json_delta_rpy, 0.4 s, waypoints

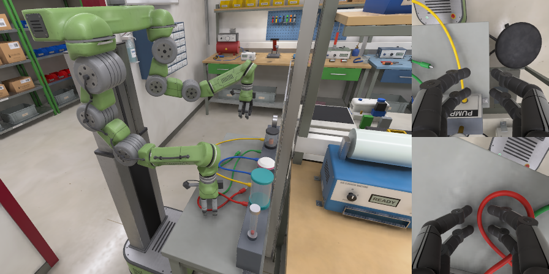R 418 -188 15, 0 -1 -100, -38 93 -1, 23, tips 19 -20 147, 18 19 146, -18 20 146, -18 -19 147. L 430 386 149, 0 -1 -100, 6 100 -1, 31, tips 19 24 147, 18 -23 147, -18 -23 147, -18 24 147. Base. Camera 636 -713 681, -33 79 -52, 93 35 -5

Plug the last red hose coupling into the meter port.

{"right": {"position": {"x": 0.0, "y": 0.5, "z": -0.4}, "rotation": {"roll": 0.0, "pitch": 0.1, "yaw": 0.0}, "grip": 0.19, "thumb": {"thumb_x": 0.0, "thumb_y": -0.3, "thumb_z": 0.1}, "index": {"index_x": 0.0, "index_y": 0.3, "index_z": 0.1}, "middle": {"middle_x": 0.0, "middle_y": -0.1, "middle_z": 0.3}, "ring": {"ring_x": 0.0, "ring_y": -0.3, "ring_z": 0.1}}, "left": {"position": {"x": -11.7, "y": 36.5, "z": -0.2}, "rotation": {"roll": 0.5, "pitch": 0.1, "yaw": 0.0}, "grip": 0.24, "thumb": {"thumb_x": 0.0, "thumb_y": 0.2, "thumb_z": 0.2}, "index": {"index_x": 0.0, "index_y": -0.6, "index_z": 0.1}, "middle": {"middle_x": 0.0, "middle_y": 0.3, "middle_z": -0.1}, "ring": {"ring_x": 0.0, "ring_y": 0.3, "ring_z": 0.2}}}
